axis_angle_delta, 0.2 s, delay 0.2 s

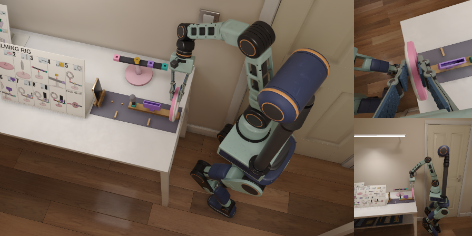R 366 104 190, -22 55 -81, 93 38 1, 20. Base. Camera -65 740 1511, 25 -37 -89, -81 -59 2

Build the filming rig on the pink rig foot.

position: 0.9 0.0 3.1; rotation: -0.66 0.17 -0.73 0.7; gripper: 0.9
base: 0.0 0.0 0.0
